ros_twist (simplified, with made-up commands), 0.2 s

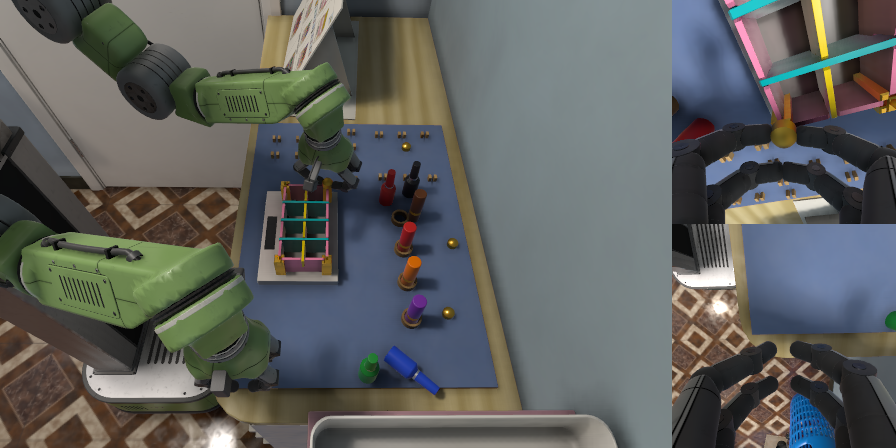R 422 -321 999, 0 0 -100, 100 1 0, 11, tips 18 -14 147, 18 13 146, -18 14 146, -18 -14 146. L 540 63 951, 9 23 -97, -94 34 -1, 15, tips 18 15 128, 18 -16 129, -18 -7 130, -18 5 130. Base. Camera 531 -461 1570, 2 55 -83, 100 -1 2

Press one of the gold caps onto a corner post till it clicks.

right_twist: {linear: {x: 0.004, y: -0.001, z: -0.002}, angular: {x: 0.00, y: 0.00, z: 0.00}}
right_gripper: {position: 0.011}
right_thumb: {thumb_x: 0.000, thumb_y: 0.000, thumb_z: 0.000}
right_index: {index_x: 0.000, index_y: 0.000, index_z: 0.000}
right_middle: {middle_x: 0.000, middle_y: 0.000, middle_z: 0.000}
right_ring: {ring_x: 0.000, ring_y: 0.000, ring_z: 0.000}
left_twist: {linear: {x: 0.006, y: 0.000, z: 0.052}, angular: {x: 0.00, y: 0.00, z: 0.00}}
left_gripper: {position: 0.000}
left_thumb: {thumb_x: 0.000, thumb_y: -0.006, thumb_z: -0.002}
left_index: {index_x: 0.000, index_y: 0.010, index_z: -0.007}
left_middle: {middle_x: 0.000, middle_y: 0.008, middle_z: -0.007}
left_ring: {ring_x: 0.000, ring_y: -0.006, ring_z: -0.004}
cmd_vel: {linear: {x: 0.000, y: 0.000}, angular: {z: 0.00}}
